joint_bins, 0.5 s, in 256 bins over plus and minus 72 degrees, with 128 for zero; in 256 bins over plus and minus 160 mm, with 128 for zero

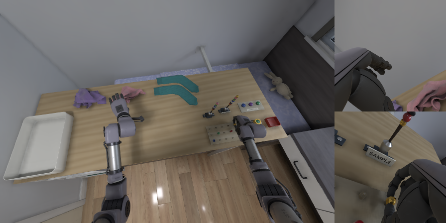R joints 1 29 72 25 -39 9, 461 -528 814, 0 0 -100, 97 -26 0, 3, tips 16 32 108, 22 57 109, 5 44 72, -11 40 64, -27 38 58. L joints 6 -2 104 151 43 -158, 607 209 1017, 52 24 -82, -80 -21 -57, 96, tips 15 12 123, 26 -105 124, 5 -106 125, -16 -106 122, -40 -102 103. Torso joints 581. Base. Camera 221 -7 1673, 43 -5 -90, -12 -99 0

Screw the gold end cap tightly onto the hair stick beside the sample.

124 138 146 148 116 111 0 128 130 128 128 127 128 128 128 124 128 129 124 128 128 126 128 128 128 128 128 128 255 128 128 128 128 128 128 128 128 128 128 128 128 128 128 128 128 128 128 128
